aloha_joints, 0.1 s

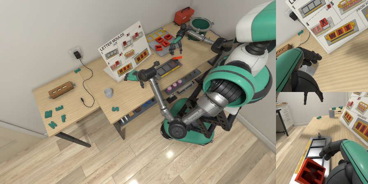R joints 32 25 -11 69 94 -103 -39, 436 -165 868, -60 47 -65, 46 86 20, 70, tips 15 4 124, 24 89 126, 6 90 125, -10 40 66, -22 39 60. L joints 14 41 7 122 40 -91 16, 469 332 971, 0 0 -100, -100 0 0, 96, tips 15 12 123, 21 -106 124, 4 -106 125, -13 -107 122, -28 -104 102. Torso joints 275. Base. Camera 141 688 1713, 32 -36 -88, -77 -64 -1
[0.244, 0.724, 0.131, 2.136, 0.691, -1.591, 0.272, 1.00, 0.015, 0.012, 0.123, 0.021, -0.106, 0.124, 0.004, -0.106, 0.125, -0.013, -0.107, 0.122, -0.028, -0.104, 0.102, 0.565, 0.431, -0.186, 1.202, 1.633, -1.790, -0.674, 0.73, 0.015, 0.004, 0.124, 0.024, 0.089, 0.126, 0.006, 0.090, 0.125, -0.010, 0.040, 0.066, -0.022, 0.039, 0.060, 0.275, 0.000, 0.000, 0.000]

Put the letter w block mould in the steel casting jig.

[0.244, 0.724, 0.132, 2.137, 0.691, -1.592, 0.272, 1.00, 0.015, 0.012, 0.123, 0.021, -0.106, 0.124, 0.004, -0.106, 0.125, -0.013, -0.107, 0.122, -0.028, -0.104, 0.102, 0.550, 0.431, -0.183, 1.219, 1.631, -1.783, -0.671, 0.73, 0.015, 0.005, 0.124, 0.024, 0.090, 0.126, 0.006, 0.089, 0.125, -0.010, 0.040, 0.066, -0.021, 0.039, 0.059, 0.275, 0.000, 0.000, 0.000]
